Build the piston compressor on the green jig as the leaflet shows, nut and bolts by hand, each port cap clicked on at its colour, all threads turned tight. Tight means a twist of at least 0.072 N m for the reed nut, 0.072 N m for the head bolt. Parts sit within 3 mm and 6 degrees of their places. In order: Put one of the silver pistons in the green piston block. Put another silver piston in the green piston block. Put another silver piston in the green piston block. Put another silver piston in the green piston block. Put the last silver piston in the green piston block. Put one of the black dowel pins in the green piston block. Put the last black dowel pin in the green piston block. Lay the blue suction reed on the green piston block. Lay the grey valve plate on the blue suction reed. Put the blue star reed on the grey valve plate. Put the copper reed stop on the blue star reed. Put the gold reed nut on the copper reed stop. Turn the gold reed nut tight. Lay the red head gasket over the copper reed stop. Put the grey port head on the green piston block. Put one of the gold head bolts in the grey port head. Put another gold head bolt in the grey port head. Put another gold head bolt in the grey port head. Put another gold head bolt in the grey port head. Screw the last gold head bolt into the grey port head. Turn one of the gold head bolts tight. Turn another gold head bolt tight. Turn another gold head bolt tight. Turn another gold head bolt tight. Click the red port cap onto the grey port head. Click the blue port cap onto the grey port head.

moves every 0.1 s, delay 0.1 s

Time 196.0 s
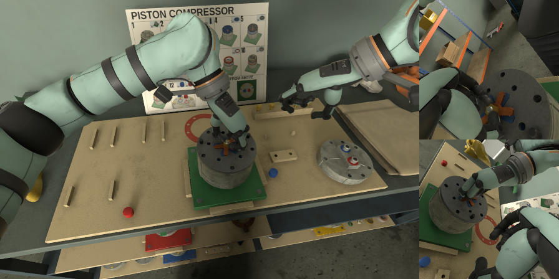C551 R545560318500600500405500533018t514518590i514561591m505537563e621523264 L510576312500600500419500559003t514473590i515452592m505464556e430550300 E499537

L498499500500465500500
L498499500501458500500
L497499500501452500500m500499498
L497499500500448500500t505481489i504518488e482484496
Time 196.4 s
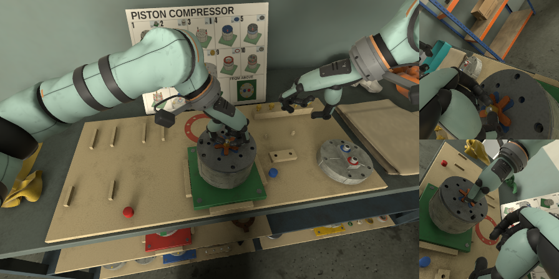C551 R545560318500600500405499533018t514518590i514561591m505537563e621523264 L510576313499600500400499506002t513472591i515452592m505464554e421551298 E499537

L497499499500446500500
L497499498500446499500
L497499498500446499500
L496500497501447500500
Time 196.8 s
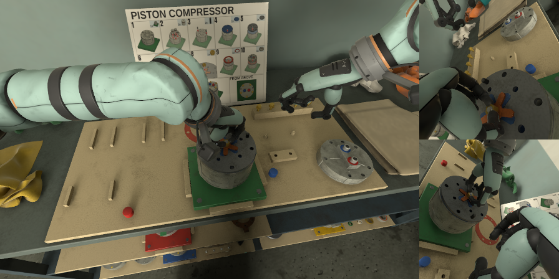C552 R545560318500600500405500533018t514518590i514561591m505537563e621523264 L509575313500600499427499431002t514472591i516452592m505463553e417540297 E499537

L497500497501452500500
L497499497501471500500
Lt502485492i503515491
Lt500495497i501506497
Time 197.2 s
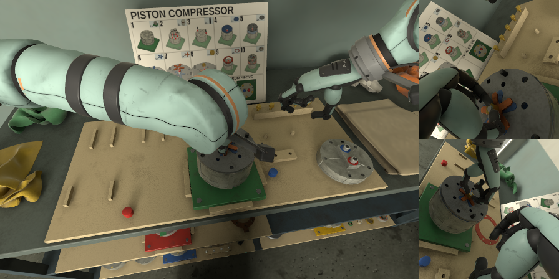C552 R544560318500600500405499533018t514518590i514561591m505537563e621523264 L509575313501600500475500403002t515472591i515452592m505463553e428525298 E499537

Lt499500500i500500499
Lt499501500i500499500
Lt499502500i500499500
Lt500503500i500498500
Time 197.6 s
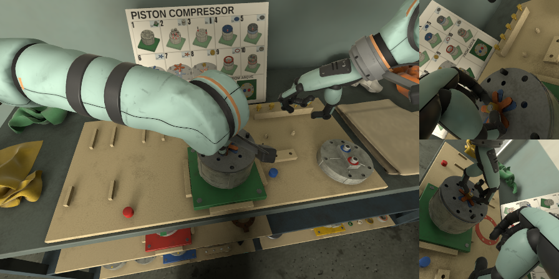C552 R545560318500600500405500533018t514518590i514561591m505537563e621523264 L509575313500600500475500403004t515473591i515450593m505463553e428525298 E499537

L499499499t500506500i500494499m500500501
Lt499504500i499494499m500501505
Li499496499m500502506
Lm500501506
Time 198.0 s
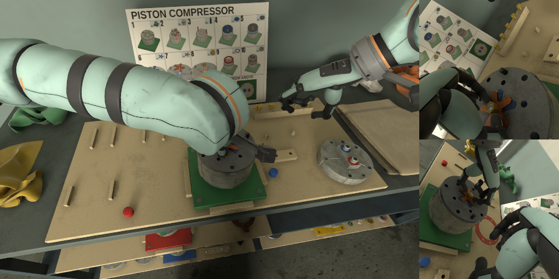C552 R545560318500600500405500533018t514518590i514561591m505537563e621523264 L509576313500600500475500403012t514478591i515444592m505463556e428525298 E499537

Lt500499500i500501500m500500505
L499499499500499500500
Lm500499502
hold
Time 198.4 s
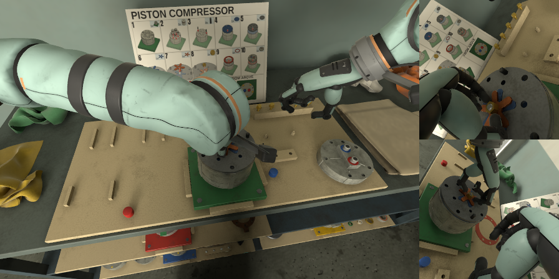C552 R545560318500600500405500533018t514518590i514561591m505537563e621523264 L509576313500600500476500403010t514477591i514444592m505464562e429525298 E499537

hold
L498493499t500502500i500498500
L497489499500498500500
L494492498500492500500e502494499
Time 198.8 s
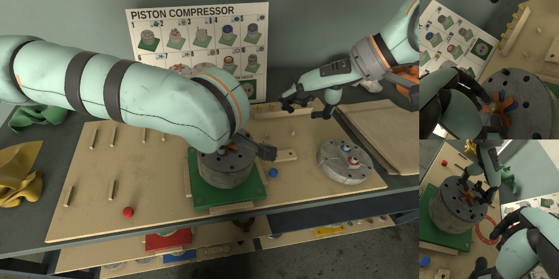C552 R545560318500600500405500533018t514518590i514561591m505537563e621523264 L508574313500600500477500403012t514478591i514443592m505463562e428523298 E499537

L491497498500486500500
L490499498500484500500
L490500498500485500500
L491502498500488500500
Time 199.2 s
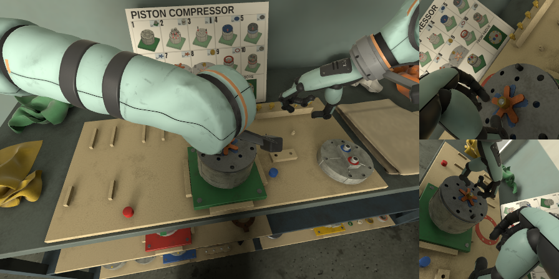C552 R545560318500600500405500533018t514518590i514561591m505537563e621523264 L505573312500600500496500400013t514478591i514442592m505463562e430519297 E499537

L493504499500492500500
L496506499
L498506499500499500500
L499504499
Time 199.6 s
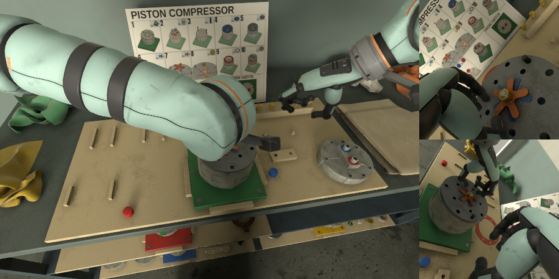C552 R545560318500600500405500533018t514518590i514561591m505537563e621523264 L503576312500600500507500400013t514479591i514442592m505463562e431518297 E499537

hold
hold
Lt500497500i500503500
Lt500495500i500505500
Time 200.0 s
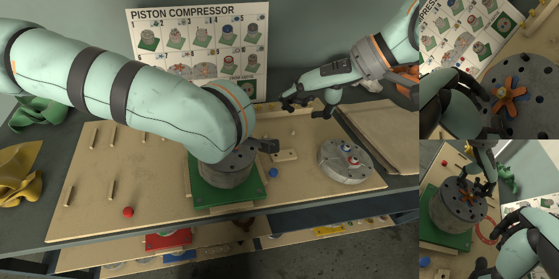C552 R545560318500600500405500533018t514518590i514561591m505537563e621523264 L503577312500600500507500400013t514478591i514443591m505463562e431518297 E499537

hold
Li501505500
Li501505500
Lt501499499i501505500
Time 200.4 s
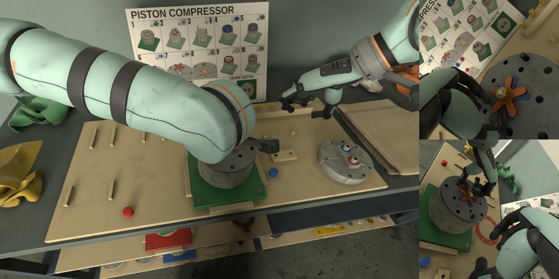C552 R545560318500600500405500533018t514518590i514561591m505537563e621523264 L503577312500600500507500400006t514474591i515448591m505463562e431518297 E499537

Lt500498499i500505500
Lt500497500i499499500
Lt500497500
Lt500496500
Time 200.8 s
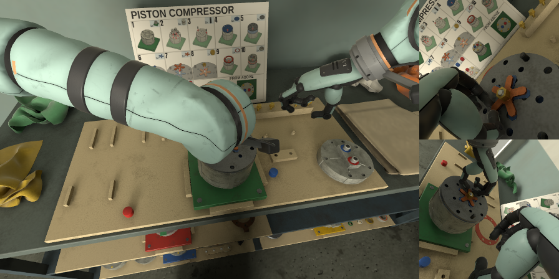C552 R545560318500600500405500533018t514518590i514561591m505537563e621523264 L503577312500600500507500400002t514472590i515452591m505463562e431518297 E499537

Lt500496500
Lt500496500
Lt500496500
Lt500500499i500502499
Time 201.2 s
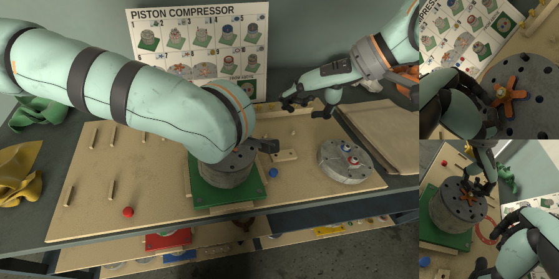C552 R545560318500600500405500533018t514518590i514561591m505537563e621523264 L503577312500600500507500400000t514467591i515449592m505463562e431518297 E499537

Lt501500499m500500498
Li501504499m500500497
Lt501499499
Li500502499m500500497
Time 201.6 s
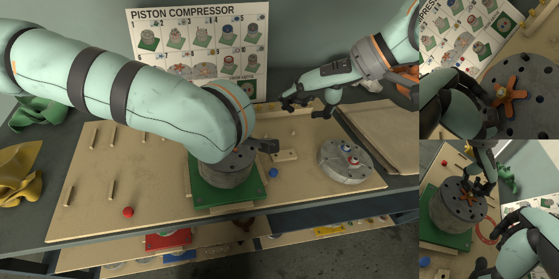C552 R545560318500600500405500533018t514518590i514561591m505537563e621523264 L503577312500600500507500400000t515468590i515451591m505463560e431518297 E499537

Lt500498499
hold
hold
L499498499500504500500
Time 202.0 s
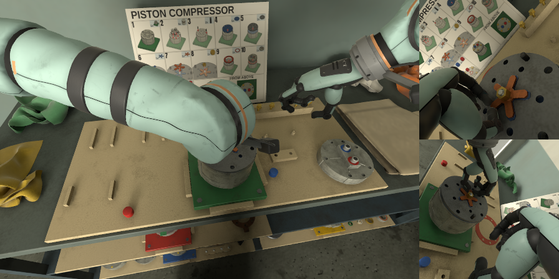C552 R545560318500600500405500533018t514518590i514561591m505537563e621523264 L503577312500600500507500400000t515468590i515451591m506463558e431518297 E499537

L499498500500508500500
L499499501501509500500
L500499501500509500500i500501500
hold
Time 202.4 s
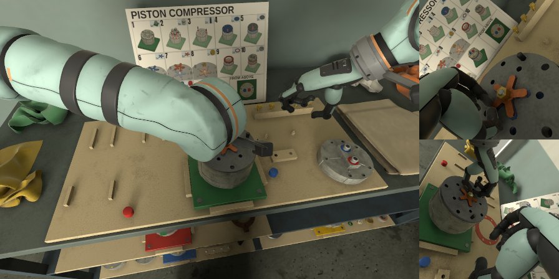C552 R545560318500600500405500533018t514518590i514561591m505537563e621523264 L503577313500600500495500400000t514468590i515451591m506463558e429520297 E499537

hold
Lm500500499
L499499499i500502499
L499499499500501500500t501498499
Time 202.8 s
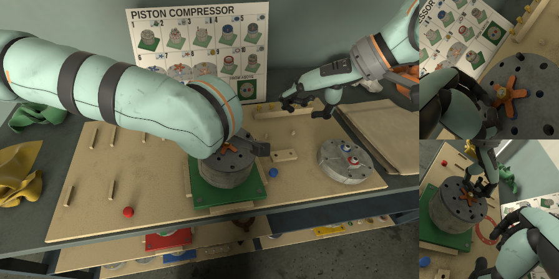C552 R545560318500600500405500533018t514518590i514561591m505537563e621523264 L503577313500600500493500400000t514468590i515451591m506463557e427522297 E499537

L499500499500503500500m500500499
L499500500501504500500
L500500500500505500500
L500500500500506500500
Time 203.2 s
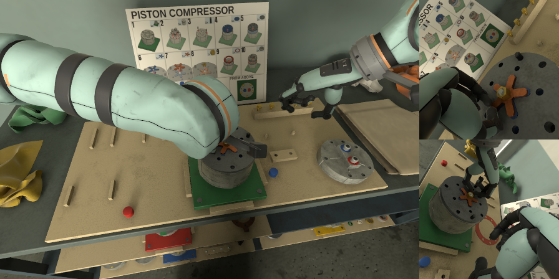C552 R545560318500600500405500533018t514518590i514561591m505537563e621523264 L503577314500600500487500401000t515468590i515451591m506463556e426523298 E499537

L499499500
hold
hold
hold
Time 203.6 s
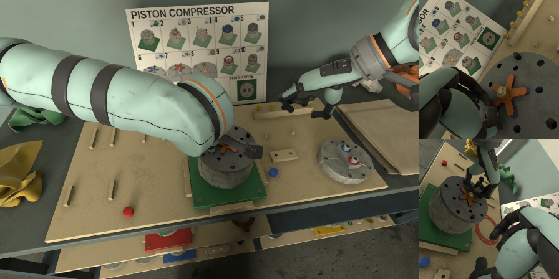C552 R545560318500600500405500533018t514518590i514561591m505537563e621523264 L503577314500600500484500401000t515468590i515451591m506463556e425524297 E499537

L500499500500502500500
L500499500500505500500
L499499500500505500500
L499499500500505500500
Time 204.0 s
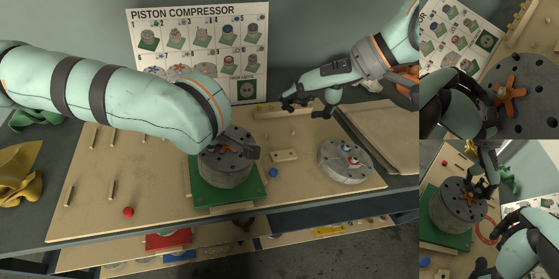C552 R545560318500600500405500533018t514518590i514561591m505537563e621523264 L503577314500600500479500402000t515468590i515451591m506463556e424525297 E499537

hold
hold
hold
hold
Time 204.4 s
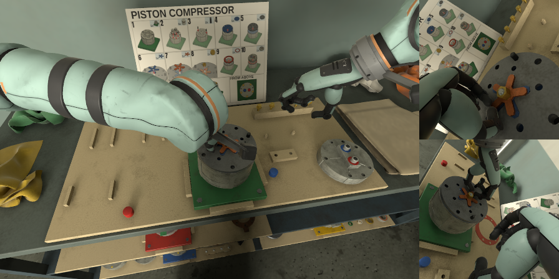C552 R545560318500600500405500533018t514518590i514561591m505537563e621523264 L503577314500600500476500403000t515468590i515451591m506463556e423526297 E499537

hold
L499498498500499500500
L499498498500497500500
L499498498500494500500
